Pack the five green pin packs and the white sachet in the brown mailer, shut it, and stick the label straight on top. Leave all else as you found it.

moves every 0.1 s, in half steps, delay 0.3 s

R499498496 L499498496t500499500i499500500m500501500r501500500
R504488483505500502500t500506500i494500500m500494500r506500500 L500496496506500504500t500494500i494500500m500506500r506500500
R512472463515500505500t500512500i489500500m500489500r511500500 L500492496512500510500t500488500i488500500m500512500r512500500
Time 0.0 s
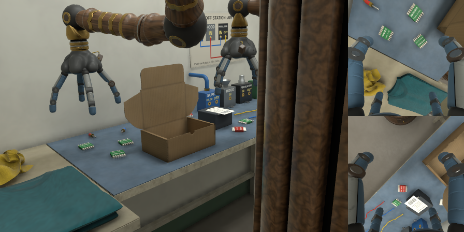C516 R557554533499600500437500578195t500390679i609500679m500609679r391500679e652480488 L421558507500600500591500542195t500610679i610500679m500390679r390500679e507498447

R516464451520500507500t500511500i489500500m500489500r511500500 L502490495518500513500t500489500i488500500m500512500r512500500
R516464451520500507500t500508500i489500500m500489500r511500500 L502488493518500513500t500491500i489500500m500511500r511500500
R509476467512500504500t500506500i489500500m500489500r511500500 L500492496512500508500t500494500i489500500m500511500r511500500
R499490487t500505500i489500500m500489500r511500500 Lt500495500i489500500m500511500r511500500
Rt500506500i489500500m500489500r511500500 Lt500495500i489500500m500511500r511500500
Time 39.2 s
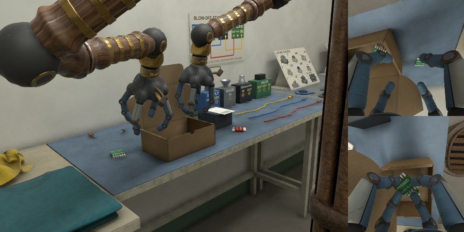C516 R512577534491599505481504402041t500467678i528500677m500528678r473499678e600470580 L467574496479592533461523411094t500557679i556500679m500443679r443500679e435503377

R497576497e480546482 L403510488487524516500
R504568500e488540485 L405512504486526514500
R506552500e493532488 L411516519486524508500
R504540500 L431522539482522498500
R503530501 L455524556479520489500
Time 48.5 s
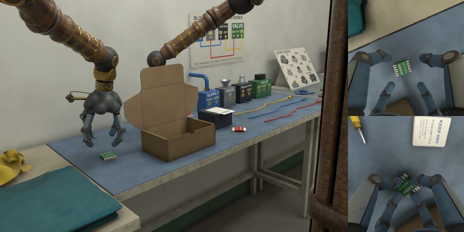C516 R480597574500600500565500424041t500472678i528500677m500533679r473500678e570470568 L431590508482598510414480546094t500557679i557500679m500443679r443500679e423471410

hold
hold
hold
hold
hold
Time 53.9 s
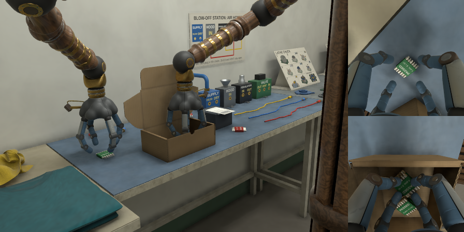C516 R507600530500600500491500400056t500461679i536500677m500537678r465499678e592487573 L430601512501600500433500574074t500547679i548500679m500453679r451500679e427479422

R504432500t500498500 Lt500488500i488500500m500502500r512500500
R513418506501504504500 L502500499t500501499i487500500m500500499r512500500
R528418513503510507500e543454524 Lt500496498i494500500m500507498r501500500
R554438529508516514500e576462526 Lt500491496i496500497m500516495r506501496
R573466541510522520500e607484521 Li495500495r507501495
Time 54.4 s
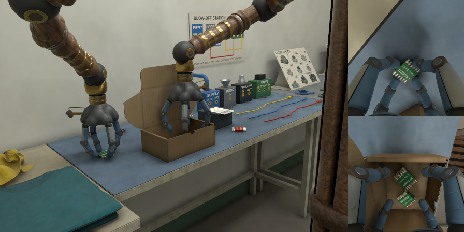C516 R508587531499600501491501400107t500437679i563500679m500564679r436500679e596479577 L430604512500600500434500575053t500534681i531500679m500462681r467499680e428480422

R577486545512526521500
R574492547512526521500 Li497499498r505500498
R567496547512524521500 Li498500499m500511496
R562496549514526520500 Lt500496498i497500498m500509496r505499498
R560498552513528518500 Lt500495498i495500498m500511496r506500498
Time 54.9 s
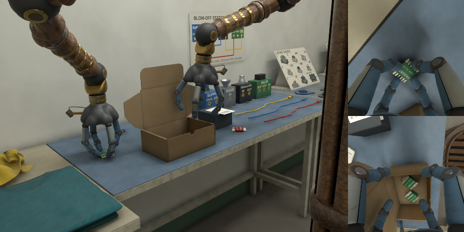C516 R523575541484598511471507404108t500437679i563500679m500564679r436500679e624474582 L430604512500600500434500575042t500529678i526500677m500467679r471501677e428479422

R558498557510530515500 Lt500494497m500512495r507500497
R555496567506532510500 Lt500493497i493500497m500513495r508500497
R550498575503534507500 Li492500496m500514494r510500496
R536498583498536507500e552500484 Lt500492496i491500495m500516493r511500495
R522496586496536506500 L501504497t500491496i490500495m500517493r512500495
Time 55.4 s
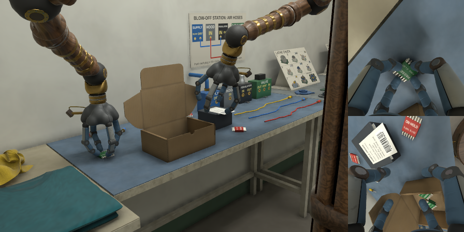C516 R540574556472592527446509416108t500437679i563500679m500564679r436500679e652479577 L430604512500600500434500575041t500529678i526500677m500468679r471500677e428480422

R502494585497534508500 L499492498t500490495i488500494m500518492r513500494
R482494582495534510500 L499476498
R463494576494534513500 L501452497
R448496567494532513500 L501436497e490462495
R435500555492530514500 L501438497e490462497
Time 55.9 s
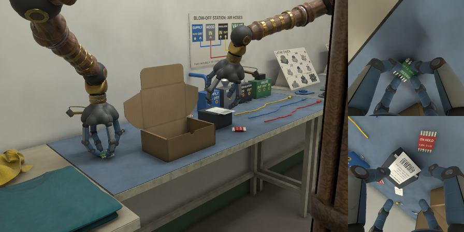C516 R546573580476591533421502439108t500437679i563500679m500564679r436500679e661481573 L430603512500600500434500575041t500529678i526500677m500468679r471501677e427478422

R428502547490530512500 L501454497e494474502
R423506538486530508500 L501476497e499492503
R422508530481528501500
R423512523478526498500
R425514518476524494500e390506508
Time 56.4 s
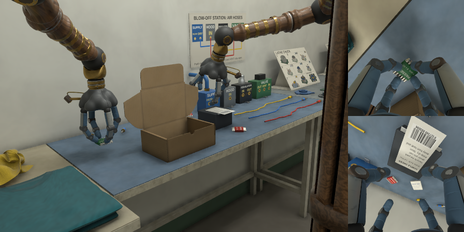C516 R530574597476592532407487467108t500437679i563500679m500564679r436500679e646490574 L430589512500600500434500575041t500529678i526500677m500468679r471501677e425470419

R428518514477524491500e380500505
R430524512479522489500
R432534507480522486500
R438544505480522486500
R454552503485518489500
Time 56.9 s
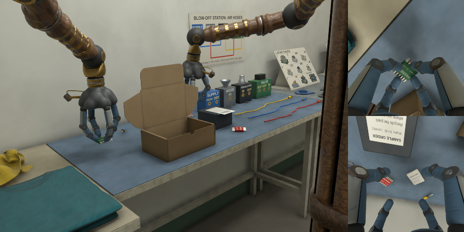C516 R509579603488598514401489494108t500437679i563500679m500564679r436500679e616492576 L430589512500600500434500575041t500529678i526500677m500468679r471501677e425470419

R475552501491514493500
R491532499497508497500
hold
R504498500
hold
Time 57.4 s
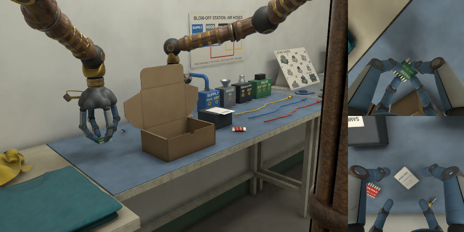C516 R496592604501600499401501512108t500437679i563500679m500564679r436500679e592495569 L430590512500600500434500575041t500529678i526500677m500468679r471501677e424470419

hold
hold
R500498500 L500498500
R500498500
hold
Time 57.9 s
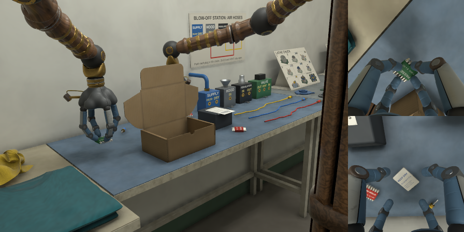C516 R496593604500600500401500512108t500437679i563500679m500564679r436500679e592495569 L430589512500600500434500575041t500529678i526500677m500468679r471501677e425470419

hold
R502520499t500503500i497500500m500498500r502500500 L494488474507496506500
R500542500t500508500i492500500m500492500r508500500e469512482 L490480446514492514500
R500548496t500512500i487500500m500488500r512500500 L493478430520488518500t500490496i489500495
R501542497t500513500i487500500m500488500r512500500 L504480428522486519500i490500495m500517493r512499494
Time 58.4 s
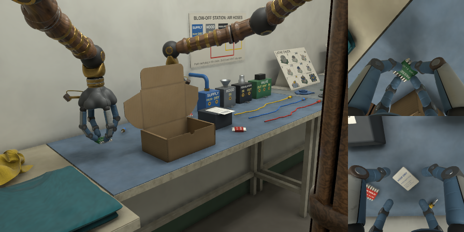C516 R496595605500600500401500512107t500437679i563500679m500564679r436500679e591496569 L429589511498600502433498574041t500529678i526500677m500468679r471501677e424469416

R504532499t500513500i487500500m500487500r512500500 L521482432523486521500t500491496m500516493
R503516501t500513500i487500500m500487500r512500500 L539480440525486520500
Rt500513500i487500500m500487500r512500500 L561478453525484514500r511499495
Rt500500499i486500500r512500500 L578474468523480509500
Ri486500499m500500499r512500500 L593474490519476499500
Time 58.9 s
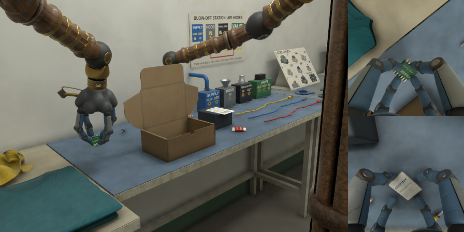C516 R495605604500600500401500512070t500456679i545500680m500546679r453500679e587500565 L431583493478595522427469561041t500529678i526501677m500469679r471501677e421467389

R502502499t500498499i491500499r512500500 L599476512514476491500
Rt500502500i498500499m500495499r506500500 L601482528511476485500
Rt500506498i493500496m500488497r505500496 L599484539510476481500
Rt500507498i491500496m500488497r505500496 L593486546507478480500
Ri490500496 L588488550503478480500
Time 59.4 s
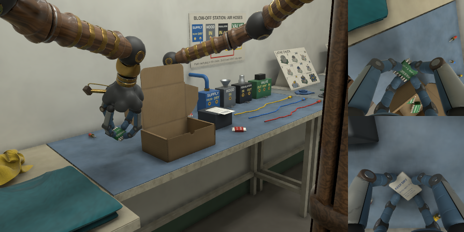C516 R495605605500600500401500512069t500456679i533500680m500544679r466500680e586500565 L456577492475591532415463538041t500529678i526500677m500469679r471501677e425482382

Ri492501497 L575492551492480479500
Rm500491498r504500499 L564496549483484477500
Rt500503499i494501497m500492497r505500498 L557500549477486479500
Rt500503499i493501497m500491497r506500497 L555502550474486482500
Rt500504499i492501497m500490497r507501497 L555512554472486483500
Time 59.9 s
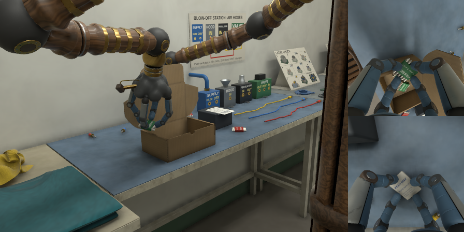C516 R495604604500600500401500512056t500462677i528499678m500538678r468500677e586500565 L478575505488596525404482520041t500529678i526500677m500469679r471501677e430495401

Rt500505498i491501495m500489496r508501496 L552526553473486487500
Rt500506498i490501495m500488496r510501496 L534550534482490492500
Ri489501495 L516572513
Rt500506498m500487496r511501496 L503570501500500500500
R503502497 L499554496
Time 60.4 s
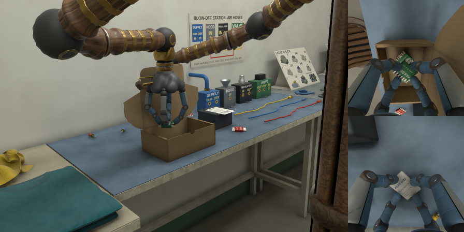C516 R495604605500600500401500512055t500462677i527499677m500537678r468499677e586500565 L491582517500600500400500509041t500529678i526500677m500469679r471501677e438501428

R505492496 L499540496
R506476498 L501530497
R504450499 L500514500
R501436497e503470518
R501440497
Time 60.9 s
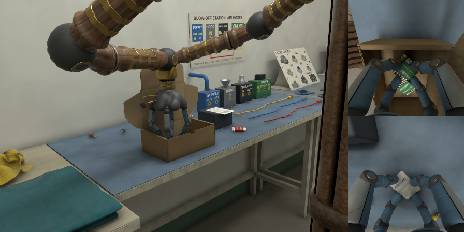C516 R496602605500600500401500512054t500462678i527500677m500535678r469499678e588499566 L492597518500600500400500509041t500529678i526500677m500469679r471501677e442508428

R501454497
R501474497 L501498497
hold
hold
hold
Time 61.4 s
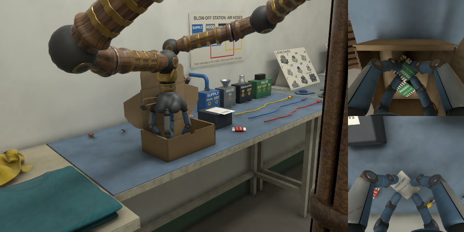C516 R496589604500600500401500512054t500462678i527500677m500535678r469499678e592493570 L492597518500600500400500509041t500529678i526500677m500469679r471501677e442508427

hold
hold
hold
R500498496 L500498496
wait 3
R522474496506500504500 Lt500494497i494500497m500512494r508499496
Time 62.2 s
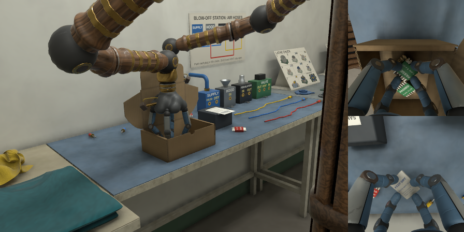C516 R495590604500600500401500512054t500462678i527500677m500535678r469500678e592493570 L492597517500600500400500509041t500529678i526500677m500469679r471501677e442508427

R544454492512500510500 Lt500505499i506500500m500499498r496499499
R564454488516500515500 Lt500518500i520499502m500485500r482499501
R573464483519500516500e619504514 Lt500522501i525499503m500479501r477500502
R579470478522500517500e624506506 L502492499
R586474473524500519500e631512495 L500482500r491500501
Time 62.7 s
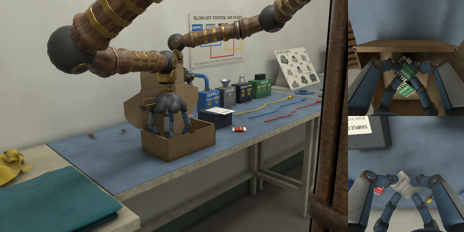C516 R503583603493599508401492512054t500462678i527500677m500535678r469500678e609493574 L492597517500600500400500509049t500535678i532500677m500467677r467500677e442508427

R590478466524500519500 L499468498i504500500
R593478458521500516500 L499448498
R591478448516500509500 L499432496503498501500
R585478437e585500476 L495422491508498505500
R570480424e562494483 L489424487518500508500
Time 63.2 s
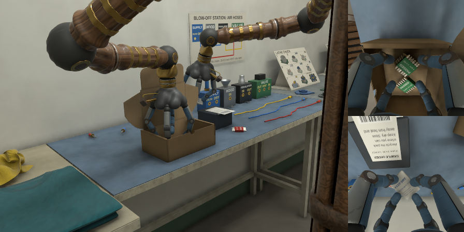C516 R526575596476592530404473508054t500462678i527500677m500535678r469500678e647497571 L492590518500600500400500509084t500552679i551500679m500448679r449500679e441506427

R549484411499498496500e539500485 L477438479525500510500
R524488401497496497500e515512488 L466454468530500512500
R495490397494496500500e487522494 L456462459532498516500
R470494398492498501500e460530500 L450466453527498515500
R451500405490498502500e436532505 L439468446518498513500
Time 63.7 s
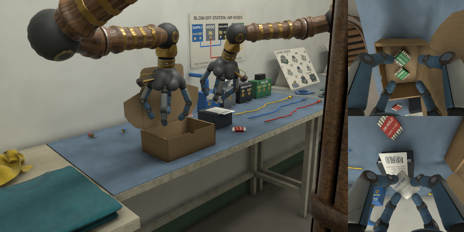C516 R543570575474591533404471505054t500462678i527500677m500535678r469499678e664499564 L487572514492598519401490507084t500552679i552500679m500448679r449500679e434500414

R439502412486496497500e414532509 L426470441508496510500
R428504418480496488500e388530515 L421474438501496508500
R423508427476498481500e368522514 L422476436497496508500e483450423
R420512430474500476500e358516509 L422478436495496508500
R421518434477500474500e354512500 L423478438495496508500
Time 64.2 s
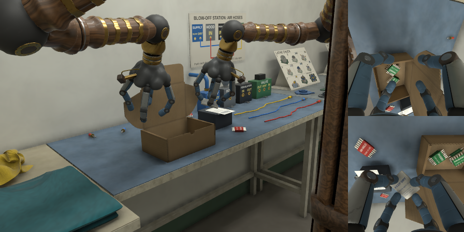C516 R529570549475595521404474506054t500462678i527500677m500535678r469499678e645507566 L468563500480592533402478502084t500552679i552500679m500448679r449500679e429493388

R423532438482498475500e360512487 L423480438495496508500
R436548451486498480500e387514479 L428482440495496508500
R464568473491500488500e439522476 L440484450
R490578491e483528477 L459486464500498504500
R504568500e502524482 L481490484
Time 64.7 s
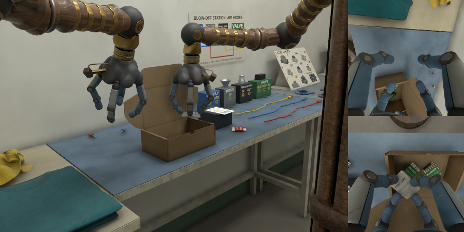C516 R509578531499600502400499508054t500462678i527500677m500535678r469500678e608511564 L446558482472592528404471500084t500552679i552500679m500448679r449500679e427479367

R506552504501500502500 L499496496
R503540503
R502528499
L502500499
R504500500
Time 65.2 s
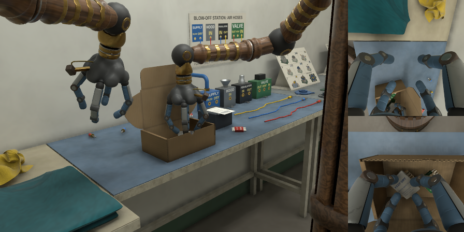C516 R507596530501600500400501509054t500462678i527500677m500535678r469500678e606517560 L440556478470591528405469499084t500552679i552500679m500448679r449500679e428476361

hold
R503498501
hold
hold
R503498501 L505498502
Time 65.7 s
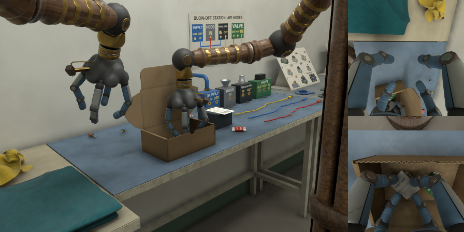C516 R507597530501600500400501509054t500462678i527500677m500535678r469500678e607518559 L440556478470591527405469499084t500552679i552500679m500448679r449500679e428476361

R503498503
hold
hold
hold
Ri491500495m500490495r509500495 Lt500495500i495500500m500505500r505500500
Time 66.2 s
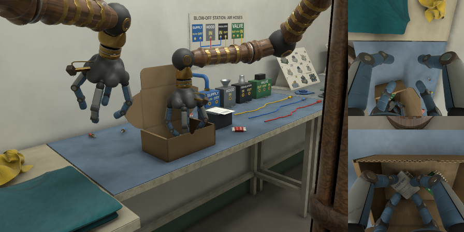C516 R507597531501600500400501509054t500462678i527500677m500535678r469500678e607518559 L440556478470591527405469499084t500552679i552500679m500448679r449500679e428476361

Rt500499499i502500498m500499498r499500498 Lt500490500i489500500m500511500r511500500
Rt500491501i517500501m500511500r486501501 Lt500488500i487500500m500513500r513500500
Rt500487501i524501502m500516501r480501502 Lt500488500i487500500m500513500r513500500
Rt500488502m500516502 Lt500488500i487500500m500513500r513500500
Rt500494501m500509501 Lt500488500i487500500m500513500r513500500
Lt500497499i496500498m500504498r504500498
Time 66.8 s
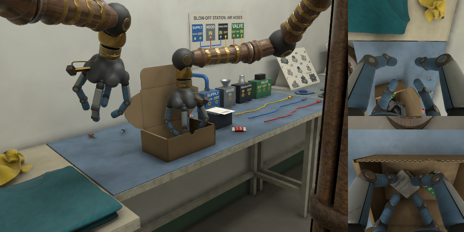C516 R507597531501600500400501509069t500454678i540500678m500543678r458500678e607518559 L440556478470591527405469499059t500539679i539500679m500460679r461500679e428476361

Lt500494497i490500496m500510496r510500496
Lt500496500i496500500m500504500r503500500
Lt500496499i495500499m500505499r505500499
Lt500494498i491500496m500508496r509500496
Lt500499501i501500501m500500501r499500501
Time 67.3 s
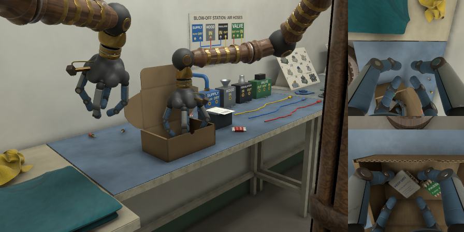C516 R507597531501600500400501509084t500448679i551500679m500552679r449500679e607518559 L440556478470591527405469499033t500527678i525500678m500474678r475500678e428476361

Lt500499500i497500500m500503500r502500500
Lt500503502i505500503m500494503r494500503
Lt500501501m500497502r497500502
Lt500501501
R502496499 Lm500499501
R502484499
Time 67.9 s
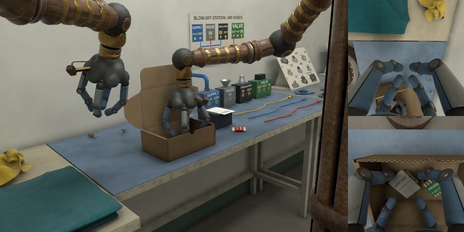C516 R507597531501600500400501509084t500448679i551500679m500552679r449500679e607518559 L440556478470591527405469499031t500526678i524500678m500475678r475500678e428476361

R502472499
R502460499
R504448499
R506434498e495474519
R506428498e493470520
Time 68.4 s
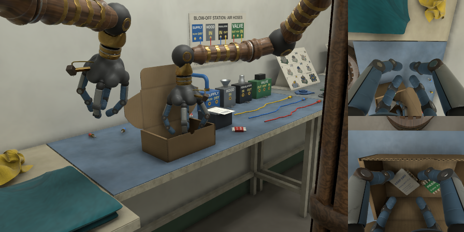C516 R507592531500600500400500509084t500448679i551500679m500552679r449500679e607516561 L440556478470591527405469499032t500526679i525500679m500474679r474500679e428476361

R508432493e493476515
R509450490
R507476495
R504494499
hold
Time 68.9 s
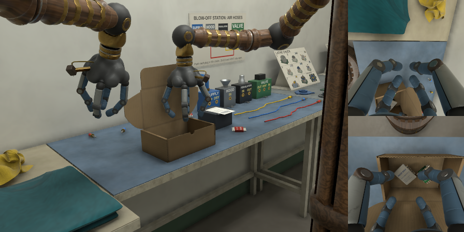C516 R508574529500600501400500509084t500448679i551500679m500552679r449500679e606510565 L440556478470591527405469499032t500526679i525500679m500474679r474500679e428476361

hold
hold
hold
R504500499
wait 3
B493500500
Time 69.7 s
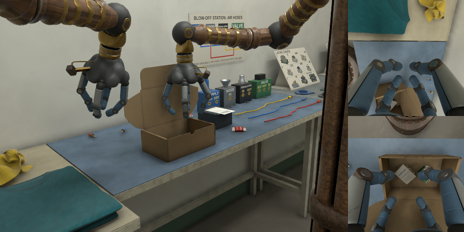C516 R508574529501600500400501509084t500448679i551500679m500552679r449500679e606510565 L440556478470591527405469499032t500526679i525500679m500474679r474500679e428476361

B479500500
B463500499
B453500499
B450500500
B456500500
B470500500
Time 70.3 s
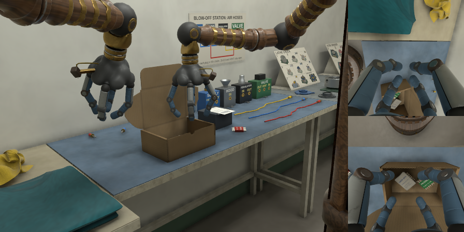C516 R518574519501600500400501509084t500448679i551500679m500552679r449500679e615510554 L449557468470591527405469500032t500526679i525500679m500474679r474500679e437476350

B488500500
hold
hold
hold
hold
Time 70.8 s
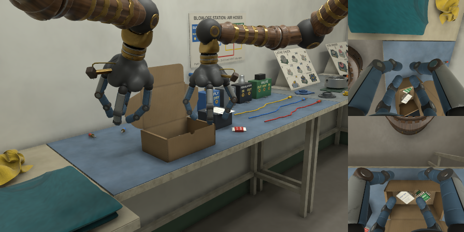C516 R527574508500600501400500509084t500448679i551500679m500552679r449500679e624510543 L458556457470591528405469499032t500526679i525500679m500474679r474500679e446476341

hold
hold
hold
hold
hold
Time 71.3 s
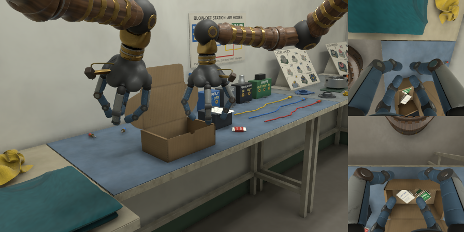C516 R527574508500600501400500509084t500448679i551500679m500552679r449500679e624510544 L459556457470591528405469499032t500526679i525500679m500474679r474500679e446476340

R504478505499490503500t500503500i498500500m500498500r503500500 L500490528502502493500
R506458510498480507500t500509500i492500500m500493500r508500500 L497482555505504485500
R505454524497474510500t500513500i488500500m500488500r512500500 L492478574507504478500
R505458535496470512500t500513500i488500500m500488500r513500500 L489478583508506471500
R505462541496468512500t500513500i488500500m500488500r513500500 L489478583511506468500
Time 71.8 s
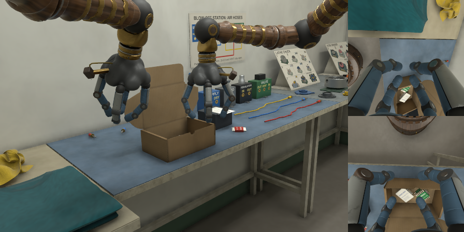C516 R526570509498600500400498501078t500452679i549500679m500550679r451500679e625508545 L457555463476592529403474500032t500526679i525500679m500474679r474500679e445476344

R505468541499466513500t500513500i488500500m500488500r513500500 L490478581513506467500
R504474539501466513500t500506500i488500500m500488500r511500500 L489480579514506469500
R505476541501468513500t500505500i494500500m500495500r506500500e534474515 L489482579512506470500
R504478539501468513500i495500500m500494500r504500500e533476513 L492486585512506470500
R504482539501468515500t500504498i496500498m500497498r505500498e533484509 L495490588511506472500
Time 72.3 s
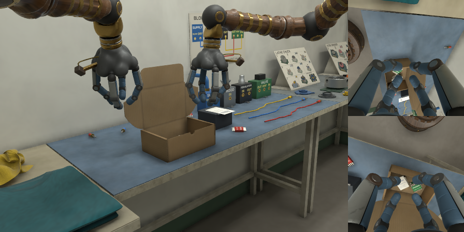C516 R526560520487599496405487471040t500472679i531500679m500532679r470500680e635501550 L455550487505592538400503505032t500526679i525500679m500474679r474500679e443479355

R505484541501468515500t500501500i498500500m500497500r501500500e534488506 L501502575507504480500
R505484541501470515500e532488505 L504512554505502490500
R504484537503470514500 L506510528
R505484536506468515500
R505484536506468515500
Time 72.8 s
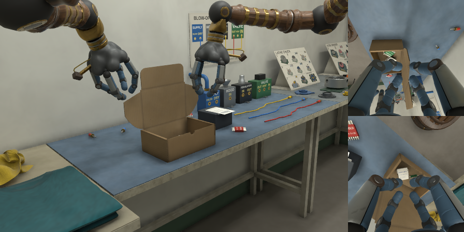C516 R526556531477597491421476443033t500474679i526500679m500526679r475500679e646496553 L454549508527586544404525510032t500526679i525500679m500474679r474500679e443485372

R504484539506470515500
R502486540506470515500
R501488542506470517500
R501488542506470517500
R502486544508470516500 L502498499
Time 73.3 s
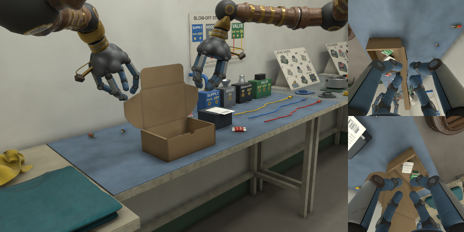C516 R527551543466593487449470420033t500474679i526500679m500526679r474500679e654494553 L455550509526586544404525510032t500526679i525500679m500474679r474500679e444486373

R503486546511470517500e515492501 L502498499502500499500
R501488549511470517500
R499490554511472517500 L501498497
R497492555510474515500
R491504549507482512500
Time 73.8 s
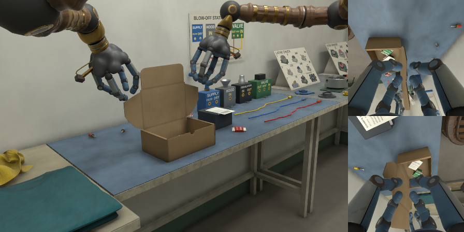C516 R526548556456588483479472406033t500474679i526500679m500526679r474500679e660493553 L455550509527585545404525510032t500526679i525500679m500474679r474500679e444486373

R486514535505490507500
R490512519503496503500
hold
hold
R503496497
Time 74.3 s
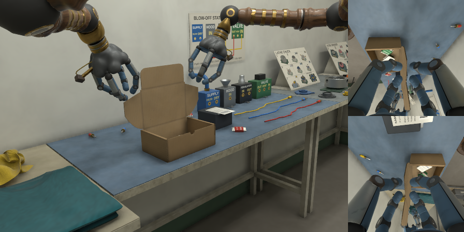C516 R523550567452585481493475403033t500474679i526500679m500526679r474500679e659495552 L454550509527585545404525510032t500526679i525500679m500474679r474500679e444486373

hold
hold
R499498498
L500498496
L500498496
hold
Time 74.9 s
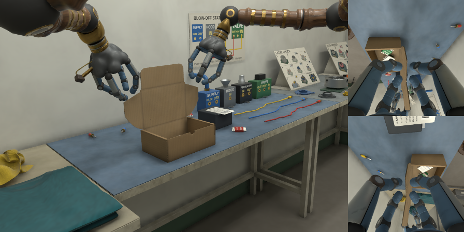C516 R523550566451585482493475403033t500474679i526500679m500526679r474500679e659495552 L455550509527585545404525510032t500526679i525500679m500474679r474500679e444486373

hold
hold
R488522492 L508522510
R475546486e471518496 L517546521
R471554485e470520494 L521554526500498500500
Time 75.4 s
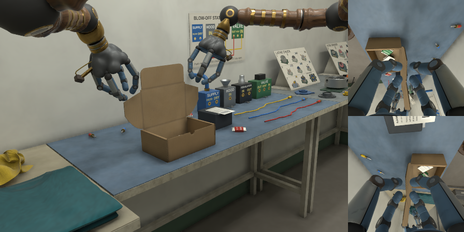C516 R523549566451585482493475403033t500474679i526500679m500526679r474500679e659495552 L454550509527585545404525510032t500526679i525500679m500474679r474500679e444486372

R473548487498504501500 L517546523500494500500
R487528488493516498500 L512528510498484494500
R501506491490526497500 L509508496495474491500
R507496491489530498500 L508496493494470490500e499500498
R505496492488532496500 L506496493493468488500
